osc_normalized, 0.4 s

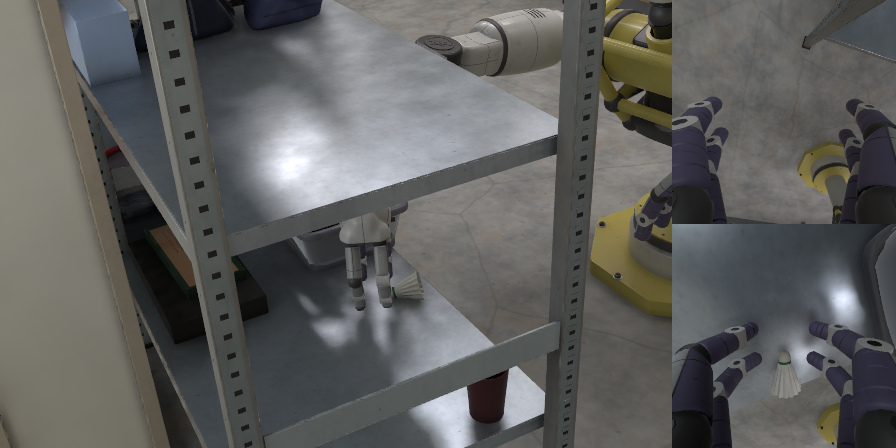R 1033 -112 337, -3 3 -100, -61 -79 0, 83, tips 29 -55 235, 29 54 235, -29 54 235, -29 -54 235. L 772 526 630, 0 0 -100, 11 -99 0, 202, tips 29 117 235, 29 -117 235, -29 -117 235, -29 117 235. Camera 1918 1218 1445, -45 -74 -51, -83 56 -9

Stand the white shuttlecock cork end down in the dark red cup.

[-0.166, 0.125, 0.047, 0.029, 0.045, -0.002, 0.16, 0.000, 0.001, -0.006, 0.000, 0.000, 0.000, 0.000, 0.000, 0.000, 0.000, 0.000, 0.000, 0.000, 0.000, 0.000, 0.000, 0.000, 0.000, -1.00, 0.000, 0.000, 0.000, 0.000, 0.000, 0.000, 0.000, 0.000, 0.000, 0.000, 0.000, 0.000]
